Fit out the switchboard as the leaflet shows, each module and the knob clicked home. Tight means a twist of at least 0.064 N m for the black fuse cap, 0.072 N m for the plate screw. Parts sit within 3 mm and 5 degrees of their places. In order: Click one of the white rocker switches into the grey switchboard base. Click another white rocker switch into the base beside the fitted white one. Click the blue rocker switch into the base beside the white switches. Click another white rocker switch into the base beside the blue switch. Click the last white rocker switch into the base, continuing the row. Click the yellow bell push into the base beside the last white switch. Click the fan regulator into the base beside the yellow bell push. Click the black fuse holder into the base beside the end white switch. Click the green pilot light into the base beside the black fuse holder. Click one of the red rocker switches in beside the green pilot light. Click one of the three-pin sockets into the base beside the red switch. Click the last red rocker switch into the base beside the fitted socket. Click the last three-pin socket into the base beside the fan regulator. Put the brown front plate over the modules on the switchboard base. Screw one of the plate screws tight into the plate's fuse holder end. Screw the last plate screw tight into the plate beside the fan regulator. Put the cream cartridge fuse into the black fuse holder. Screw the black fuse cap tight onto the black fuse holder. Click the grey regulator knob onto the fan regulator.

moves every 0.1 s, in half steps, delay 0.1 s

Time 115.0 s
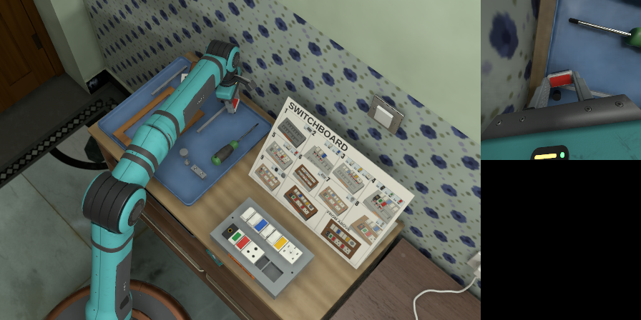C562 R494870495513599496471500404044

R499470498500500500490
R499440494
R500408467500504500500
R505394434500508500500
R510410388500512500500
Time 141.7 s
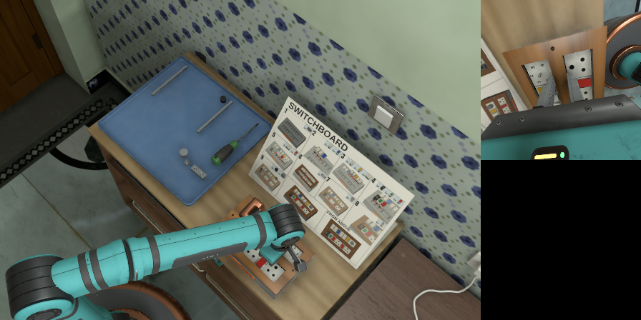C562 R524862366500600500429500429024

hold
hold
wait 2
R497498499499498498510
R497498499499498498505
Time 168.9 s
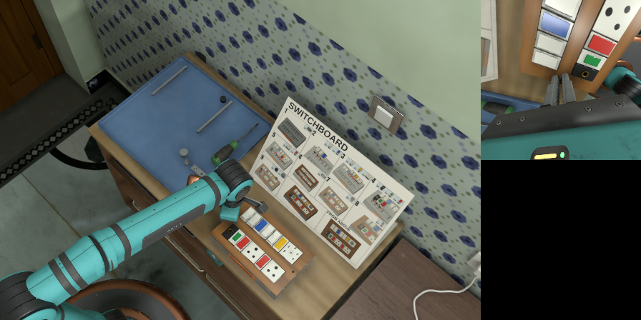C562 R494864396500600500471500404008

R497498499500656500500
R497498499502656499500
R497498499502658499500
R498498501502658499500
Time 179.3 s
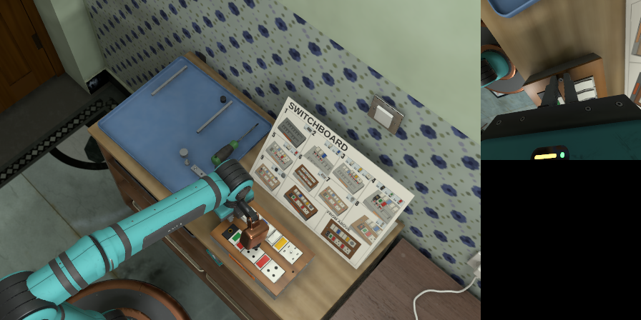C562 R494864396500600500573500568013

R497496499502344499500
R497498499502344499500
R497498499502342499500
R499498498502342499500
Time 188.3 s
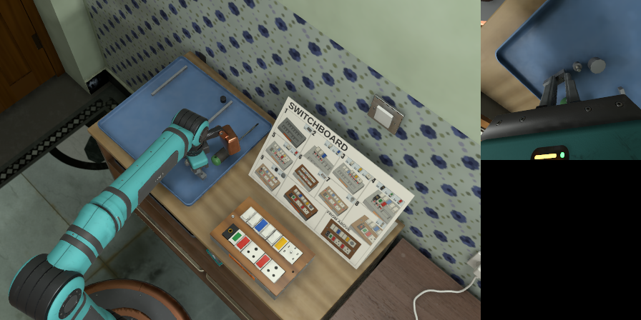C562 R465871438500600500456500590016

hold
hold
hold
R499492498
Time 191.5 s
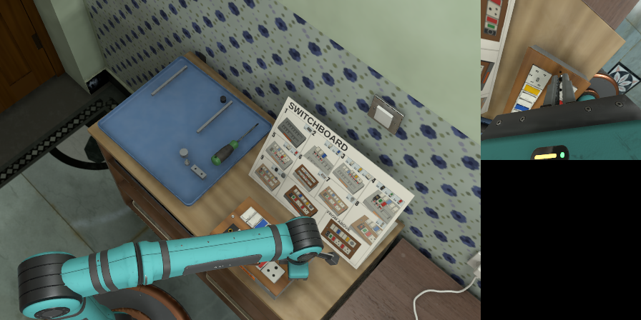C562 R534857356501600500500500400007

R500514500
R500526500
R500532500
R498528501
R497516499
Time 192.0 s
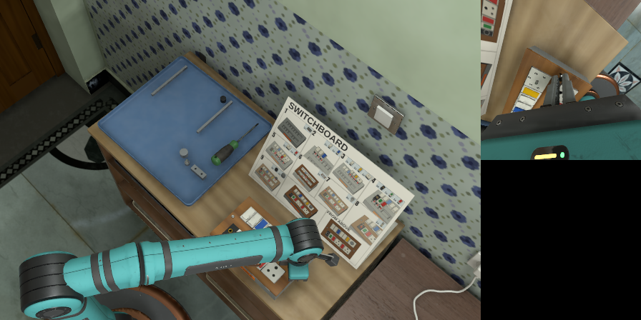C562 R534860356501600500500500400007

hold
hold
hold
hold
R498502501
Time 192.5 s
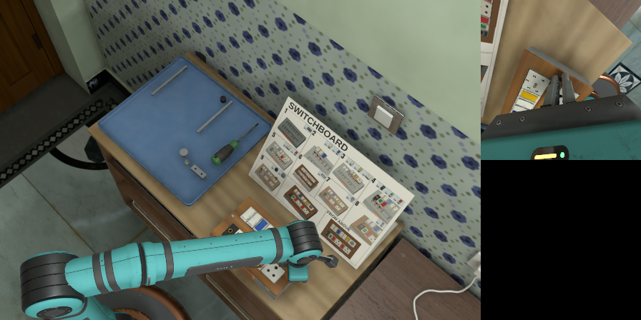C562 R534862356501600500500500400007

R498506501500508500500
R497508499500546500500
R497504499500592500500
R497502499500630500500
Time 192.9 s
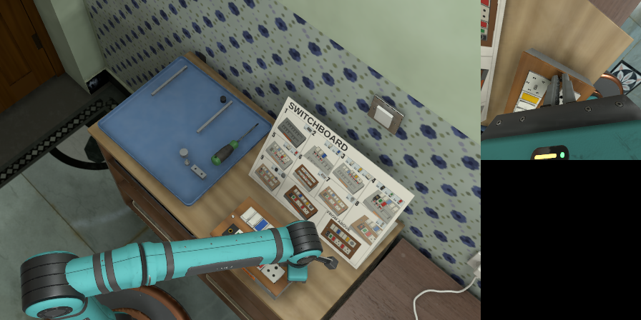C562 R534863356501600500491500400007

R497502499500650500500
R497502499500658500500
R497502499500662500500
R498502501502662499500
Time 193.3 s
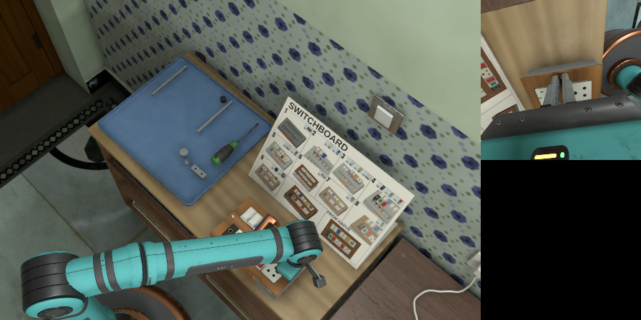C562 R534863356500600499426500433007

R498502501502662499500
R498502501502662499500
R498502501502662499500
R498502501501662497500
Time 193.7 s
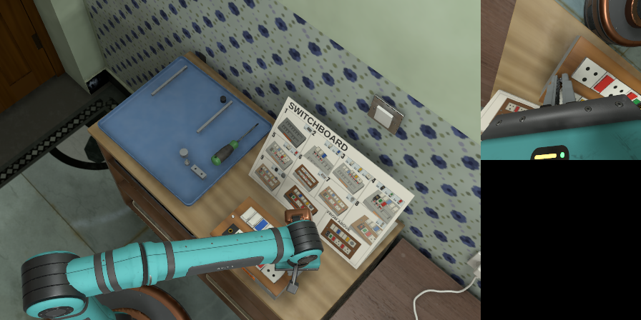C562 R534863355499600499400499510007

R501502502499664498500
R501502502499664498500
R501502502499664498500
R501502502499662498500
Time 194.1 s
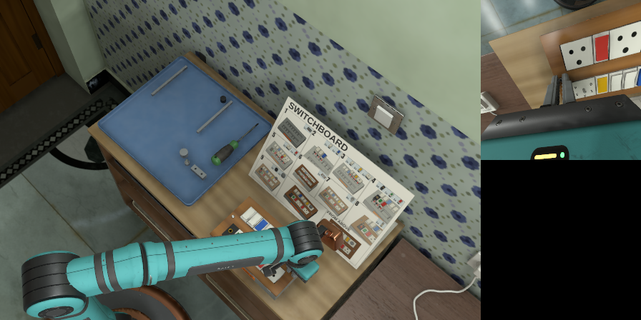C562 R534863356499600500440499580007

R503502501499662498500
R502502499499662498500
R502502499499662498500
R502502499499662498500
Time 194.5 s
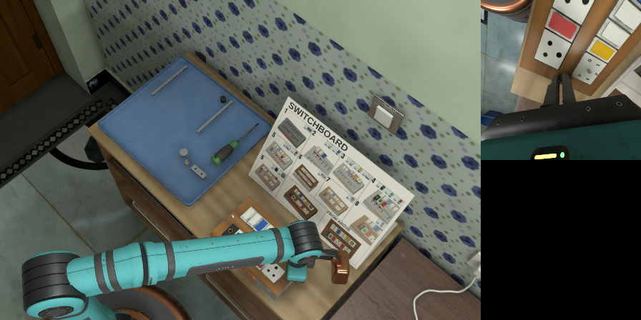C562 R534863356499600500519500598007

R502502499499662498500
R502502499499662498500
R502502499497664499500
R501502497497664499500
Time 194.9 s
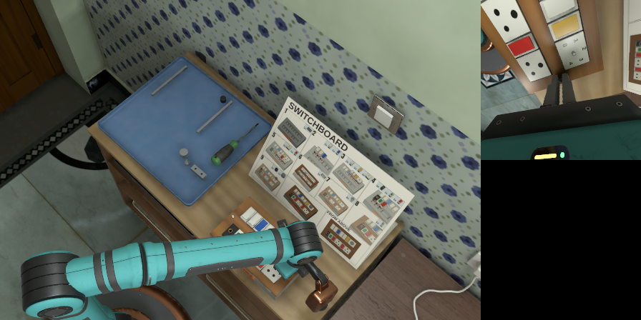C562 R534863356500600501585500552007

R501502497498664501500
R501502497500662500500
R501502497500662500500
R501502497500662500500
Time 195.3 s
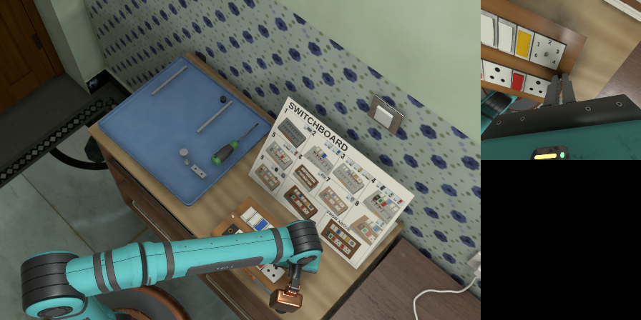C562 R534863356500600501598500482007

R499502498500654500500
R498502496500616500500
R499502498500570500500
hold
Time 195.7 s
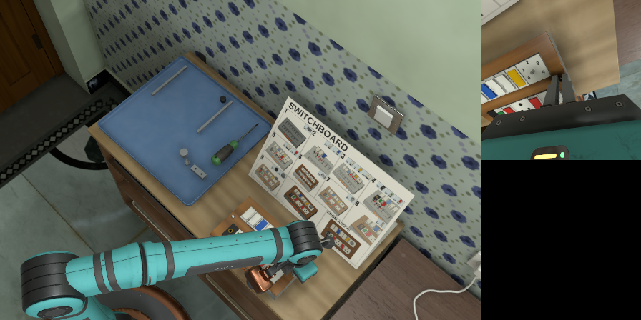C562 R534863356501600500552500415007

hold
hold
R499502498500502500500
hold
R497502499500494500510
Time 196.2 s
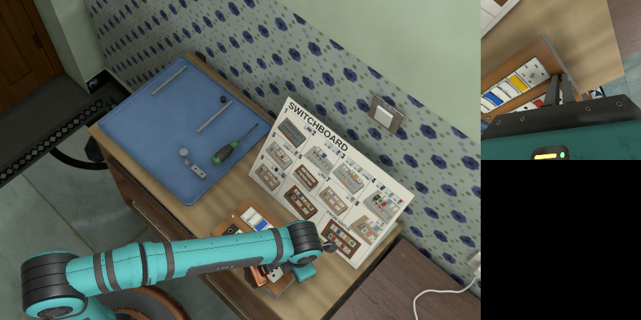C562 R534863356500600500545500411007

R497502499500456500505
R497502497498412501500
R497498497498374501500
R497496499499354498500
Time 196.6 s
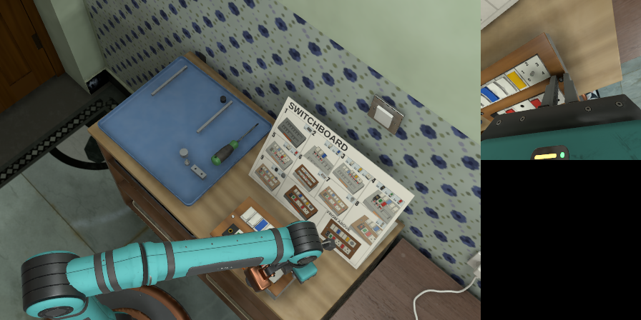C562 R534864356500600501558500418012

R497494499499346498500
R497496499499344498500
R497496499500342500500
R498498501500342500500
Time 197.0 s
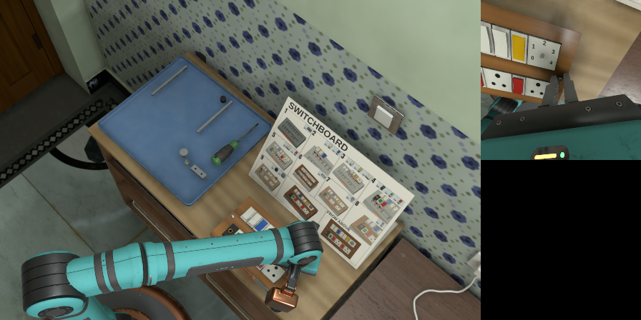C562 R534863356500600500596500471012

R498496501500342500500
R497496499500342500500
R497496499499344498500
R497498499502344499500
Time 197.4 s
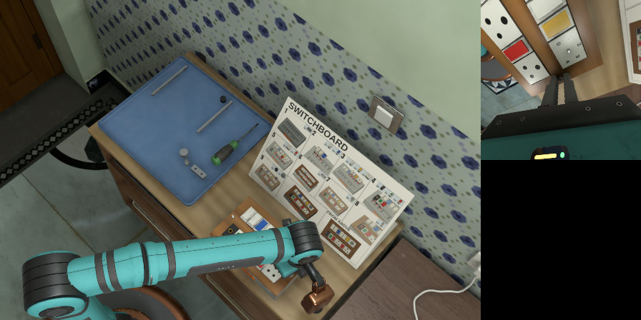C562 R534863356500600500581500559012

R497498499502344499500
R497498499502342499500
R497498499500342500500
R497496499499342498500
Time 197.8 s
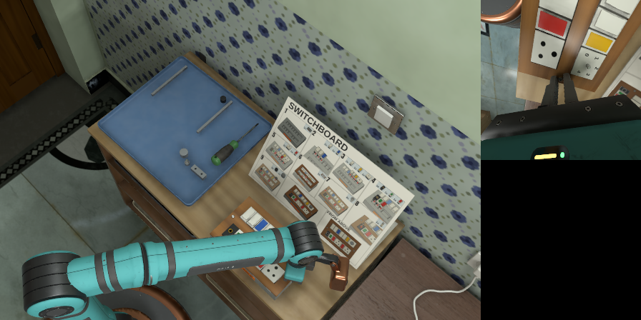C562 R534863356500600500514500599012

R497496499500342500500
R497496499502344499500
R497498499502344499500
R497498499502344499500
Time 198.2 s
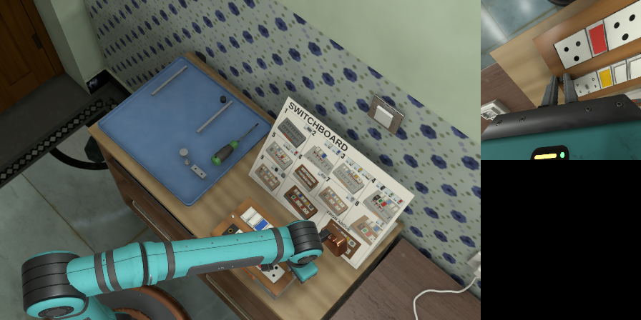C562 R534863356500600500437500578012

R497498499500342500500
R498498501500342500500
R498498501500342500500
R498498501500342500500
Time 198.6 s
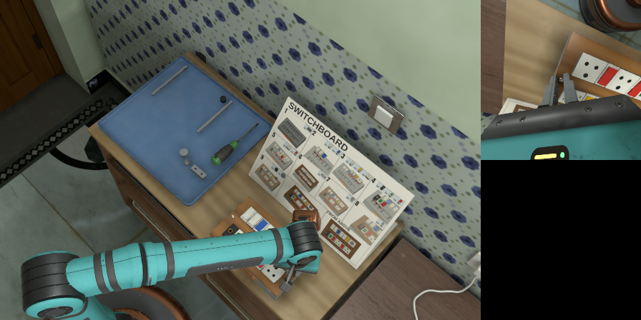C562 R534863356500600500400500508012

R497496499500344500500
R497496499500344500500
R497496499500344500500
R497498499500342500500
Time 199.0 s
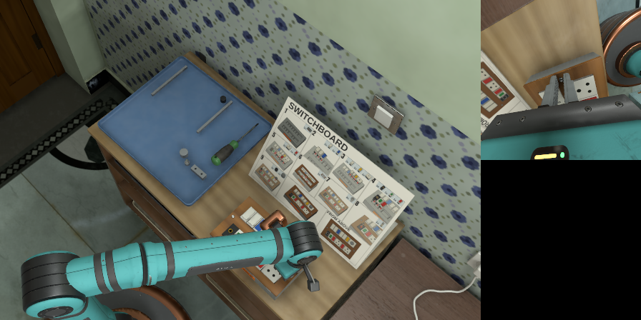C562 R534863356500600500426500433012

R497498499500362500500
R497498499500406500500
R498498501500470500488
R498498501500542500500
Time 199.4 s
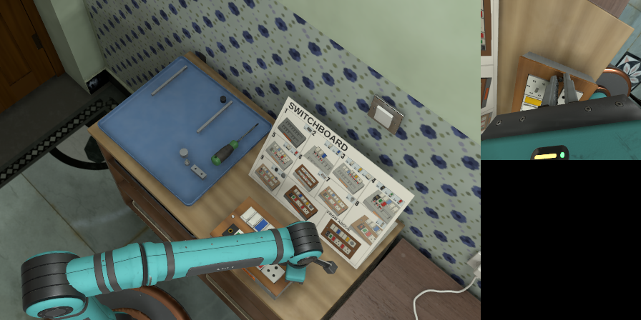C562 R534863356500600501484501401012

R497498499498600501500
R497498499500636500500
R498498501500650500500
R498498501500656500500
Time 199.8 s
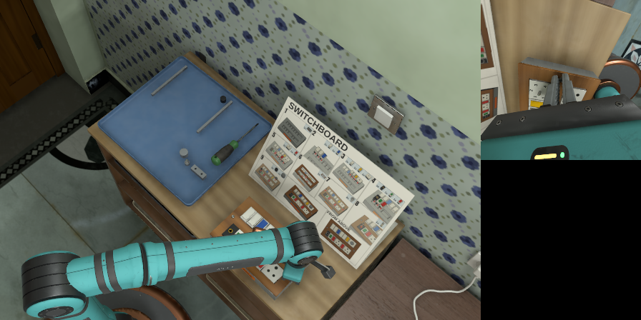C562 R534863356500600500459500409008

R498498501500656500500
R498498501500658500500
R498498501499658498500
R498498501501658497500
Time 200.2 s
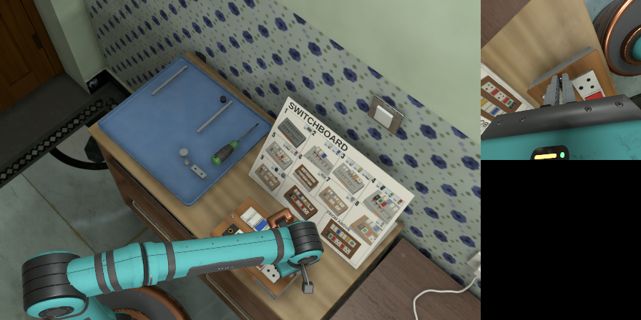C562 R534863355499600500406499466008

R500498500501656497500
R501498502501656497500
R501498502501656497500
R501498502499658498500
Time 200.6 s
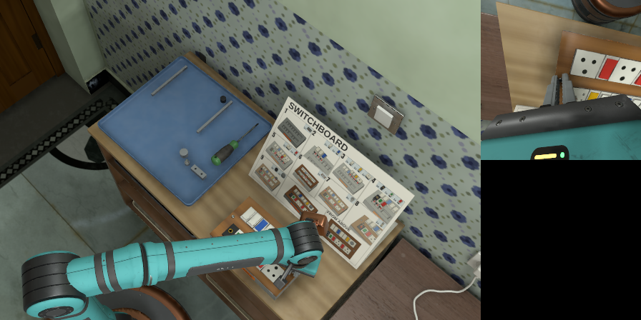C562 R534863356499600500411499545008

R500498500499658498500
R500498500499658498500
R500498500499658498500
R500498500499656498500
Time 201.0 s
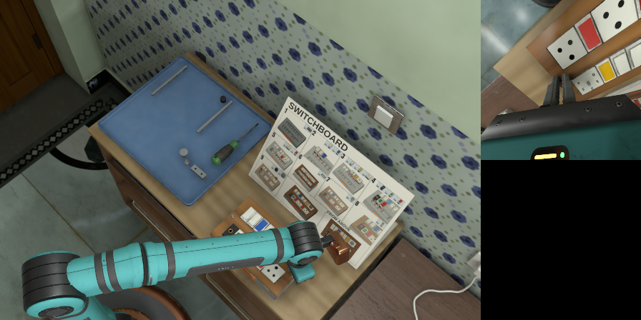C562 R534864356499600500471499596008

R500498500499656498500
R502498499499656498500
R502498499497658499500
R501498497497658499500
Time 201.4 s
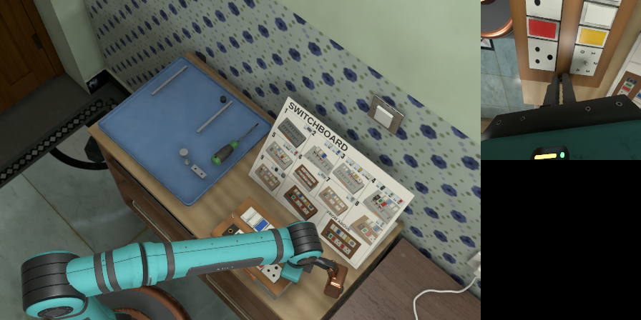C562 R534864356500600501550499587008

R501498497498658501500
R499498498500658500500
R499498498500658500500
R499498498500656500500
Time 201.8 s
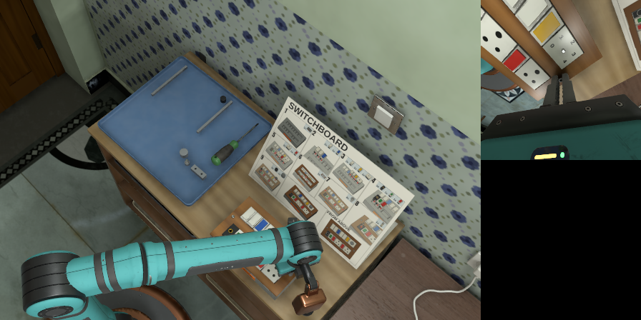C562 R534864356500600500594500533008

R499498498498656501500
R499498498498656501500
R499498498498654501500
R499498498500622500500
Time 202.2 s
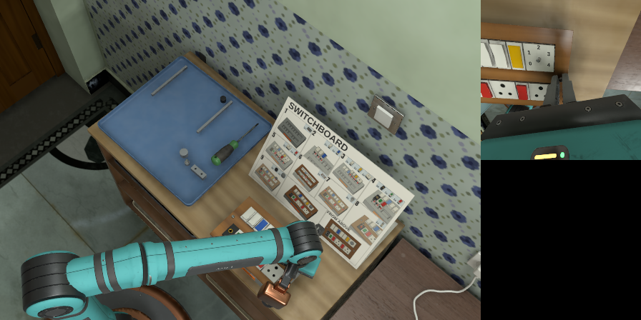C562 R534864356500600500589500454008

hold
hold
R497498499500514500500
hold
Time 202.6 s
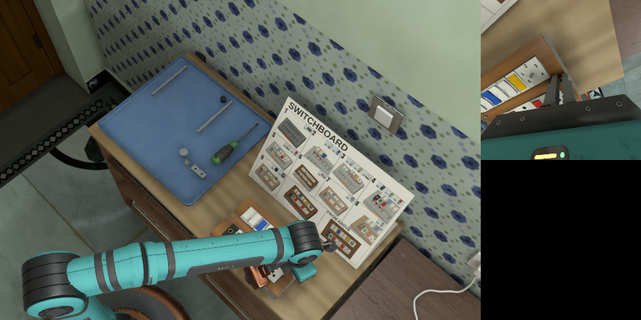C562 R534864356500600500546500411008

hold
hold
R497498499500454500510
R497498499500408500505
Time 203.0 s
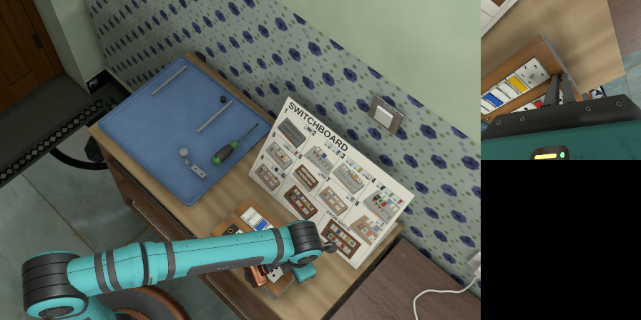C562 R534864356500600500544500410008

R497498499500368500500
R497496499500350500500
R497496499500346500500
R497496499500344500500
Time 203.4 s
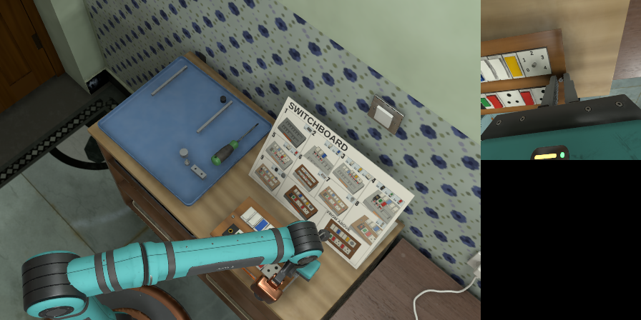C562 R534864356500600500577500437013

R497498499500344500500
R498498501502342499500
R498498501502342499500
R498496501501342497500
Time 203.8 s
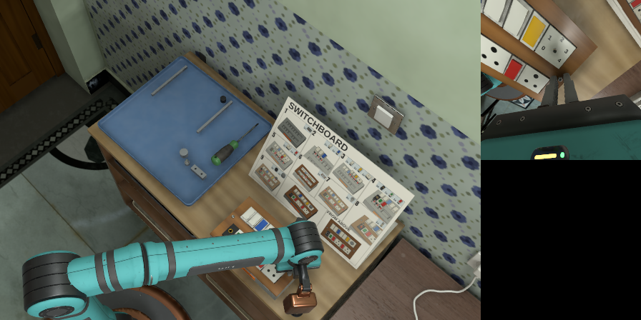C562 R534864356499600500599501512013

R497496499501344497500
R497496499499344498500
R497498499499344498500
R497498499500342500500
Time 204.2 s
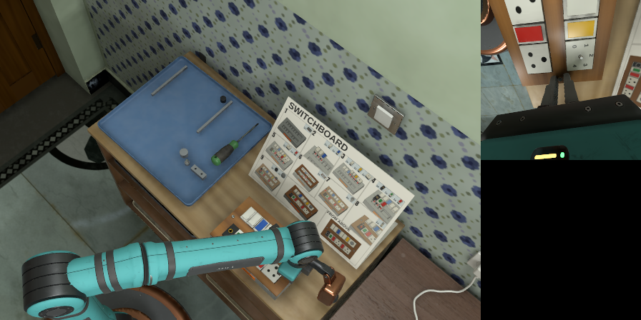C562 R534864356500600500560500580013

R497498499500342500500
R497496499500342500500
R497498499502342499500
R497496499502344499500
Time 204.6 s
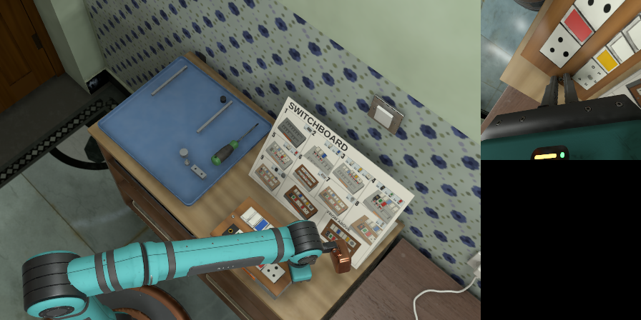C562 R534864356500600500473500596013

R497498499502344499500
R497498499500344500500
R497498499500342500500
R497498499500342500500
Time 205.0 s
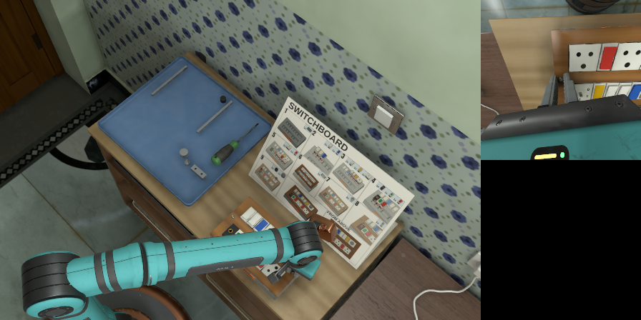C562 R534864356500600500412500547013

R498496501500342500500
R498496501500344500500
R498496501500344500500
R497498499500344500500
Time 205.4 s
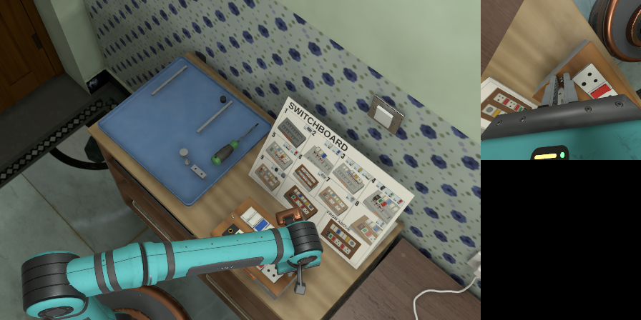C562 R534864356500600500405500468013

R497498499500342500500
R497498499500342500500
R497498499500362500500
R497498499500406500500
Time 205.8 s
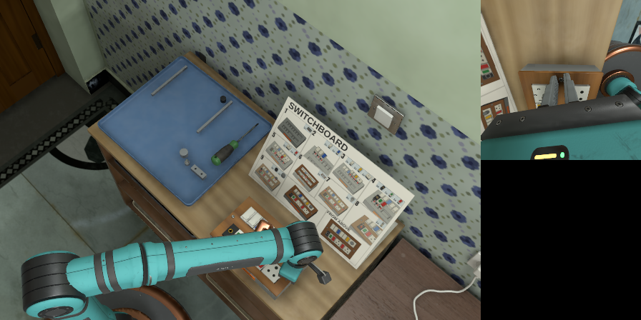C562 R534864356500600500449500414013

R497498499500470500487
R498498501500542500500
R497496499498600501500
R498496501498636501500
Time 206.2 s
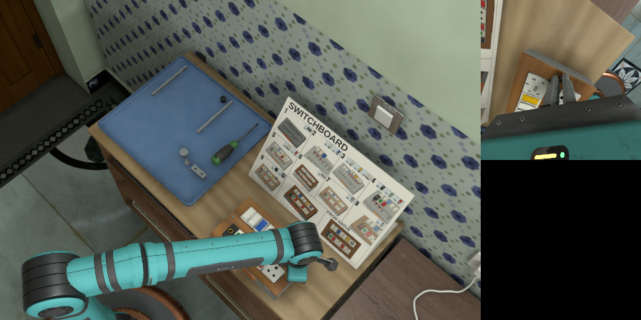C562 R534864356500600501490501401008

R498498501500650500500
R498498501500656500500
R498498501501656497500
R498498501502658499500
